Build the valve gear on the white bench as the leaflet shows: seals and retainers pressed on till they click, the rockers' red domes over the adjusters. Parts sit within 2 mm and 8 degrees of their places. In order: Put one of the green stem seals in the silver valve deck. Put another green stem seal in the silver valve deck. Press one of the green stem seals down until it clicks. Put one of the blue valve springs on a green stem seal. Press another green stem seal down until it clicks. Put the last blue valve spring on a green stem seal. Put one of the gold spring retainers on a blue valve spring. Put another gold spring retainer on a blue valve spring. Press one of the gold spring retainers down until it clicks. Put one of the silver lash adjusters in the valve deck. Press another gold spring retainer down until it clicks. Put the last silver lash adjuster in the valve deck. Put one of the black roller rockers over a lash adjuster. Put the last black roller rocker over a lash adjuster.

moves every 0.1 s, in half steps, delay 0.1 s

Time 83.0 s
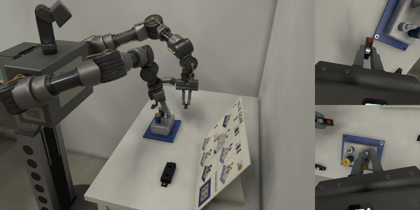C530 R510672533535594503508500400020e458594479 L536682565499599483400500509016e497597622

R508474408e477458433 L452468456501438502500
R507478399500502500500 L449474455500436503500
R508482397 L449478455500436500500
R509490395 L452484456500436500500
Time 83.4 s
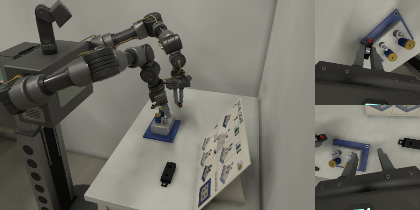C530 R512666515535594503507500400051e454587465 L525675556506599484407500463016e496594622

R509496398498502501500 L452488456500436500500e496474453
R507500409 L452492456500438500500e492466447
R506500425500502500500 L450494457500438500500e492470440
R503500449 L455500461498444501500e490472441
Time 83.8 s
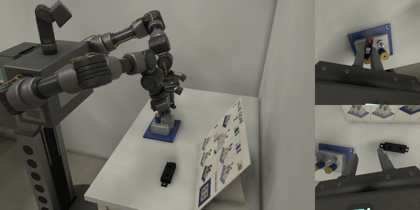C530 R514665494534594502506500400051e449587449 L515672546514598489434501425016e495589612

R502500469 L462506468498452501500e489476444
R502502486 L472512478501464502500
R502500496 L482514486500476500500
L493512493500488500500
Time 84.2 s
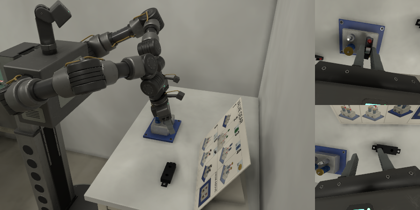C530 R514665486534594502506500400051e447587444 L506673539516598494465501406016e494585601

L496510498
hold
hold
L500500500
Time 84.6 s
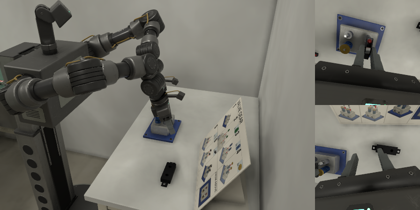C530 R515665486534594502506500400051e447587444 L505675538517598495470501405016e494586598

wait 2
L500502503
L498504504
L498506501
L498508501
